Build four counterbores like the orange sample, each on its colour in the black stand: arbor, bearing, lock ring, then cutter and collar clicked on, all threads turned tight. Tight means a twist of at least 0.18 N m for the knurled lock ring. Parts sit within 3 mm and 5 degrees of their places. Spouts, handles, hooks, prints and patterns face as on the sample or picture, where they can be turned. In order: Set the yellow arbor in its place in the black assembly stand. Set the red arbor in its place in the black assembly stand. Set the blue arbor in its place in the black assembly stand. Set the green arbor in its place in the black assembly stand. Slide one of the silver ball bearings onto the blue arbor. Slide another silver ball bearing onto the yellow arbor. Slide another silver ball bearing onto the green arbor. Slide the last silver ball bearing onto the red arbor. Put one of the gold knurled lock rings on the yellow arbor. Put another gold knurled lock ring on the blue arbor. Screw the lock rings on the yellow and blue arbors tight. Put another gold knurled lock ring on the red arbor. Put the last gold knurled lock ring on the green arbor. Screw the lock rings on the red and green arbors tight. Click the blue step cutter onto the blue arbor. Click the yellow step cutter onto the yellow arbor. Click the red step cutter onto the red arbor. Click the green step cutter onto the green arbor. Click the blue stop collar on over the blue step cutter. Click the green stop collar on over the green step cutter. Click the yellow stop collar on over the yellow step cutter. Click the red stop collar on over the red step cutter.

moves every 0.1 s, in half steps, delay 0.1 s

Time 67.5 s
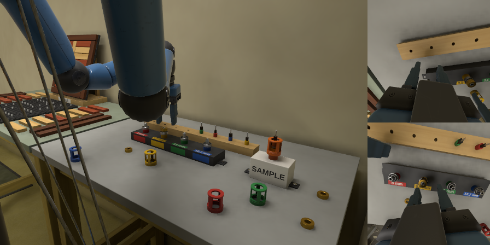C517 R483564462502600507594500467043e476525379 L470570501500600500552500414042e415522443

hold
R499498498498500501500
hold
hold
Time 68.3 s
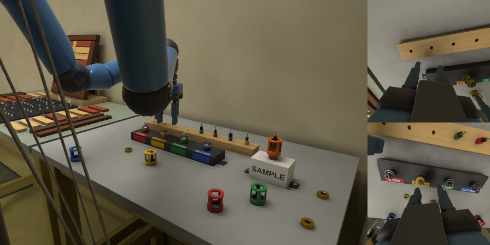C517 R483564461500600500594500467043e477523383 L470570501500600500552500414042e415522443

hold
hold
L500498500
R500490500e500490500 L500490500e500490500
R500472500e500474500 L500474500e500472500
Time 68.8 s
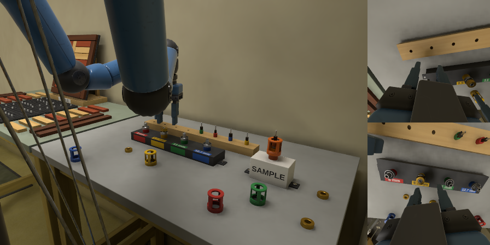C517 R483564461500600500594500467043e477523383 L470570501500600500552500414042e415522443

R500458500e500462500 L500458500e500460500
R498452499e500458500 L500452500e499458502
R498454499e500460500 L498454499e500460500
R500464500e501462498 L498464499e500460500
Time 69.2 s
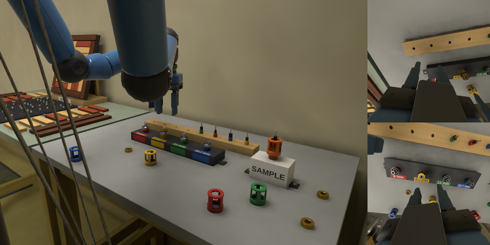C517 R483554461500600500594500467043e477516384 L470561501500600500552500414042e416515444

R500482500e499472498 L500482500e498472499
hold
hold
hold
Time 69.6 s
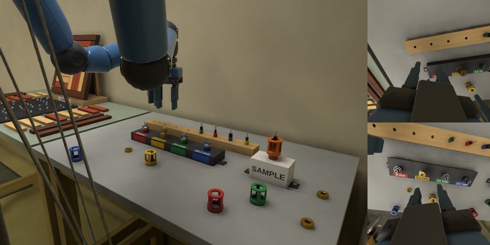C517 R483551461500600500594500467043e477510383 L470557501500600500552500414042e415509444

hold
B499500500
B496500501
B494500502
hold
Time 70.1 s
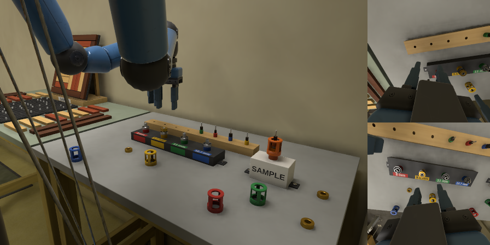C517 R483551461500600500595500467043e477510383 L469557501500600500552500414042e415509443

hold
hold
hold
hold
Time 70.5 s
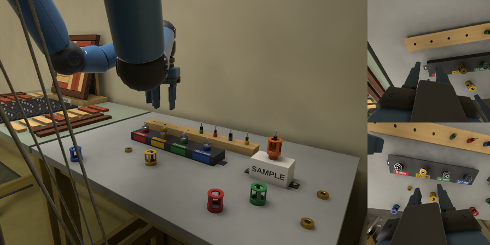C517 R481551460500600500595500468043e476510382 L468557500500600500552500414042e414509442

hold
hold
hold
L499498498
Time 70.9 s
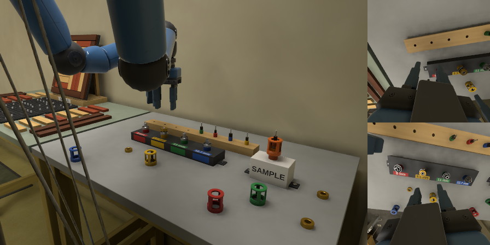C517 R482551460500600500595500468043e476510382 L468557501500600500552500414042e414509442

hold
hold
R509502490
R518506474500502500500
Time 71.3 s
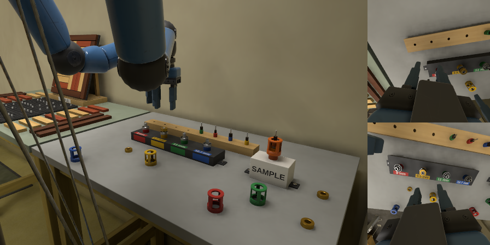C517 R482551460500600500595500468043e476510382 L468557500500600500552500414042e414509442

R532510455500504500500
R545512438500506500500
R553516426500506500500
R559518420501506498500
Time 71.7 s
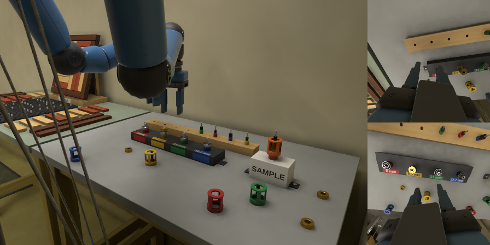C517 R489553451500600500594500465043e477513374 L468557500500600500552500414042e414509442

R562520418501508498500
R561520420500508500500
R559520420498508499500
R560518418498508499500
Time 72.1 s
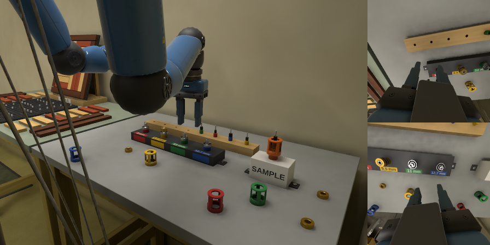C517 R503558433500600501592501460043e477516359 L468557500500600500552500414042e414509442

R562518418500508500500
R562520418501508498500
R562520418499510498500
R561518420498510499500
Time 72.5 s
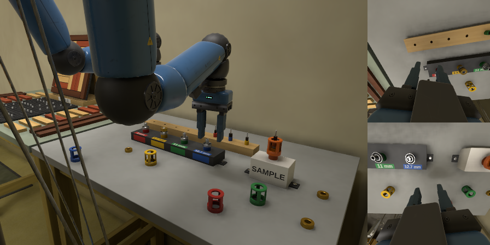C517 R516562414499600501589501454043e473517348 L468557500500600500552500414042e414509442

R562520418498510499500
R562520418499508498500
R562518418499508498500
R562520418498508499500
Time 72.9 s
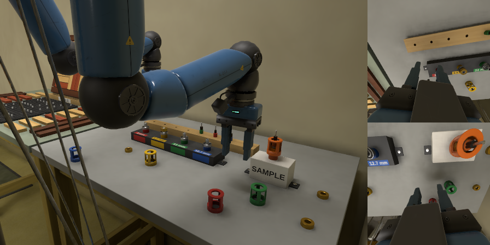C517 R530566396499600501585501448043e470517345 L468557500500600500552500414042e414509442

R564520419498508499500
R564520419499508498500
R564518419499508498500
R563518421498508499500
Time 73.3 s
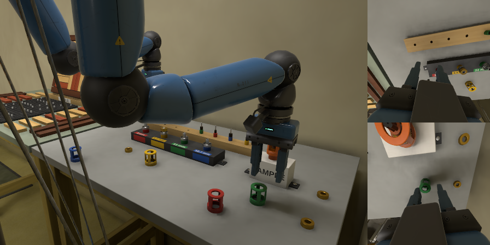C517 R542570380499600500582501443043e470517347 L468557500500600500552500414042e414509442

R556524429498506499500
R546528443498506499500
R530530463
R513530483501504498500
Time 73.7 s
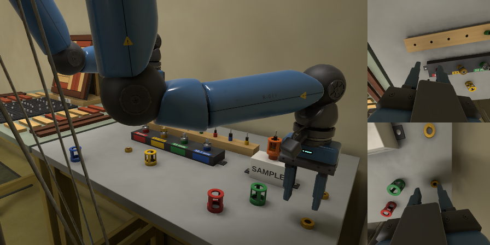C517 R556576363499600500579501438043e477517349 L468557500500600500552500414042e414509442

R506518495
hold
R500500500498500499500
hold
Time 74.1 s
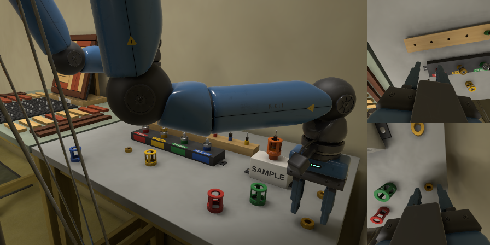C517 R557580360500600501578500437043e478517349 L468557500500600500552500414042e414509442

hold
R500508500 L506502487500492500500
R498518499 L510506472500482500495
R498520499 L517510449500468500500
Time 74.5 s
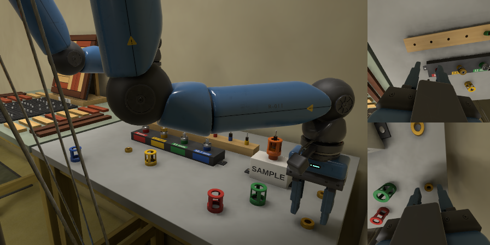C517 R557581360500600500578500437043e478517349 L469557499500600500554500416042e414509442

R498518499 L525512428500456500500
R501512498 L530514413500450500500
R501508498500500500460 L532516407498446499500
R500504500500500500460 L531518415498444499500
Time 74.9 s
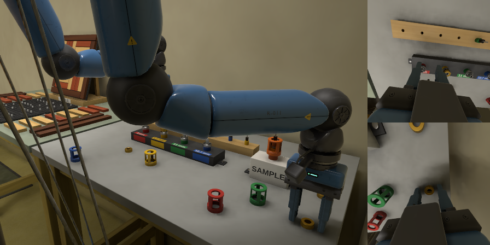C517 R557585360500600500578500437043e479517349 L474560484500600501577501436037e413512434

R499502502500500500460 L525520428498448499500
L517520451500458500500
R500498500500500500469 L510522474500470500500
L505514491499484498500
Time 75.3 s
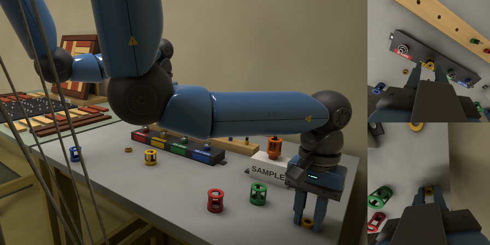C517 R557586360500600500578500437024e479517349 L480564469499600500595501470037e411513428

L501504498
L500500500500498500500
hold
hold
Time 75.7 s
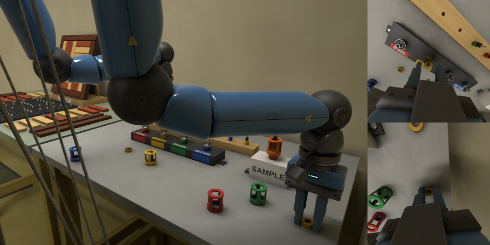C517 R557586360500600500578500437024e479517349 L480566467500600500597500477037e411513428

hold
R498486501500498500500
R497466503500494500500
R490450520500484500500
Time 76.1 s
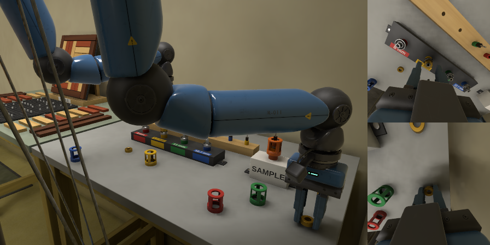C517 R557584360500600500578500438024e478517349 L480566467500600500597500477037e411513428

R480440540500476500500
R467448563500470500500
R455466583499464502500
R449480593501460502500
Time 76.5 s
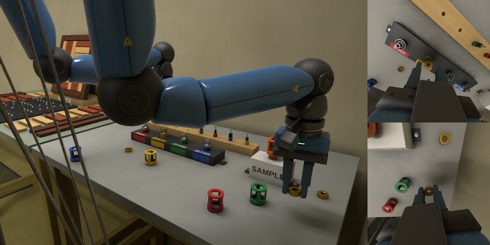C517 R553573369501600500587499451024e475517348 L480566467500600500597500477037e411513428

R451488596502456501500
R449492595502454501500
R449492595501454502500
R451492596502452501500
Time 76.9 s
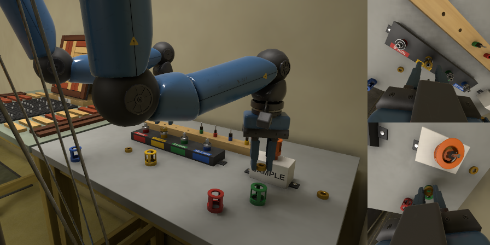C517 R540569392500600499599500487024e473517348 L480566467500600500597500477037e411513428

R451492596502452501500
R451492596502452501500
R448492597499454502500
R448490597499456502500
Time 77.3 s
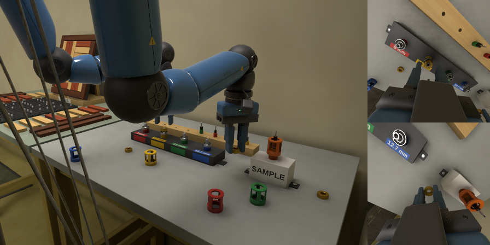C517 R529568413500600499597500523024e477517352 L480566467500600500597500477037e411513428

R451490596502458501500
R455494589502462501500
R461498576502466501500
R474506553502474501500
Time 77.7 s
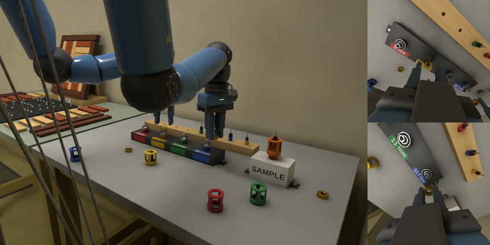C517 R518566433500600499586500552024e481515362 L480566467500600500597500477037e411513428

R485516529501482502500
R494512513500490500500
R499504502500496500500
hold
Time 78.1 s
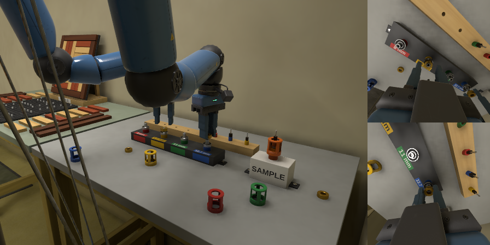C517 R515568439500600500579500562024e482514367 L480566467500600500597500477037e411513428

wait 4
R498498499
hold
hold
R500502500 L498510499
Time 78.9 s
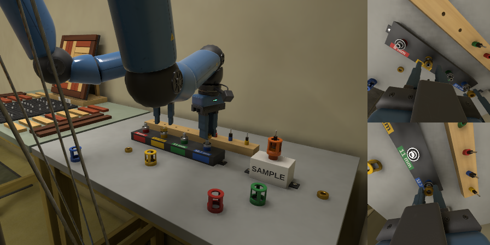C517 R515568439500600500579500562024e482514367 L480566467500600500597500477037e411513428

R500504500500502500500 L498520499
R500506500500516500500 L498520499
R500508500500530500500 L498518499
R500508500501534498500 L500512500
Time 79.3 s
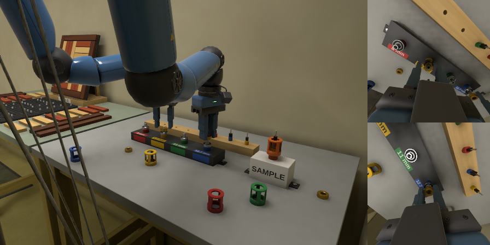C517 R515569439500600500584501555024e482514367 L480570467500600500597500477037e411513428

R500506500501532498500 L500508500
R500502500500520500500
hold
hold
